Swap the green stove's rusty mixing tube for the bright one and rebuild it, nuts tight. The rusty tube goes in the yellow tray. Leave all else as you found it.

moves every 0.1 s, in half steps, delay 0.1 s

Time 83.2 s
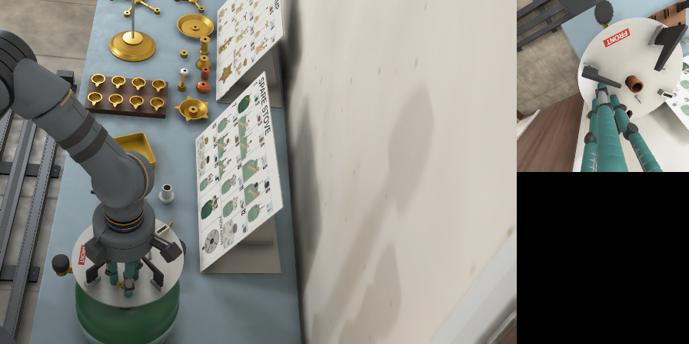C549 R484780414500600500466500594027e438670428

hold
hold
hold
hold
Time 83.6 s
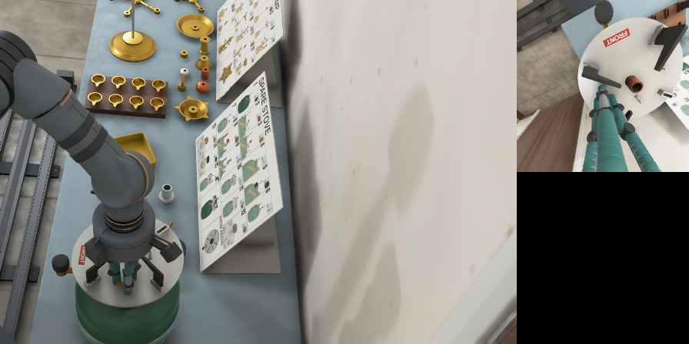C549 R484780414500600500466500594017e438670428

hold
hold
R500500500500474500500
R500500498500428500500
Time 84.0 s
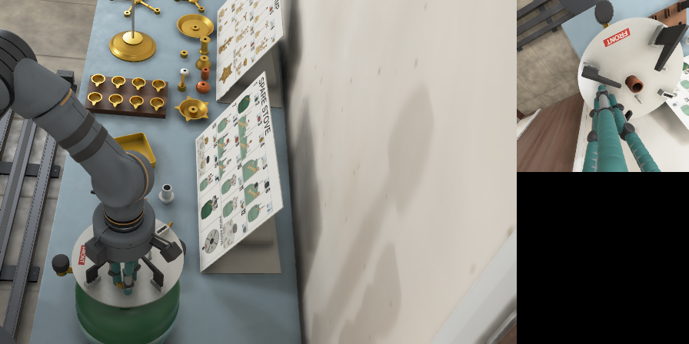C549 R484781414500600500458501591016e438670428

R500500498500398502500
R500500498498388500500
R500500498498388500500
R501500498498388500500e497502478
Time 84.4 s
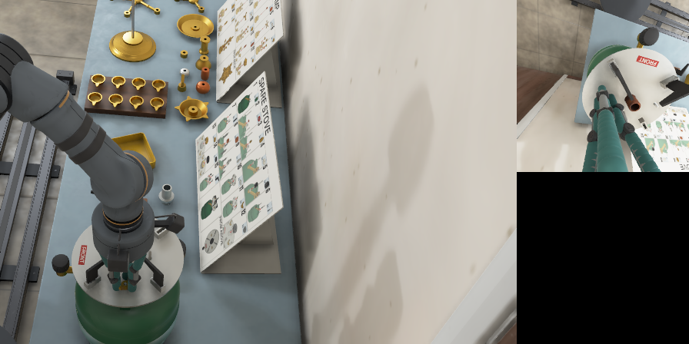C549 R483780414500600500409501541016e437670426

R501500496498386500500
R503500495498386500500
R503500497498388500500
R503500497498388500500
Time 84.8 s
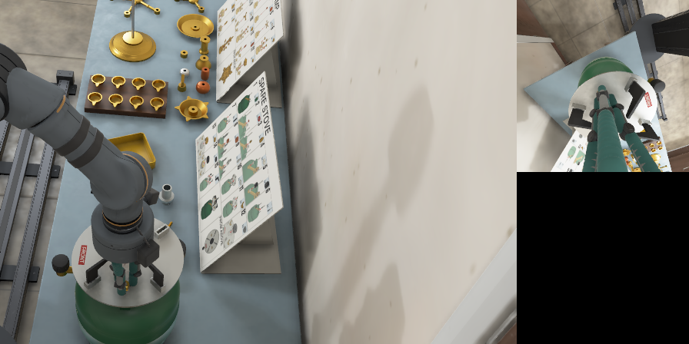C549 R483780413500600500415500448016e436671421

R505500497498386499500
R505500497498386499500
R506500499498388499500
R506500499498388499500
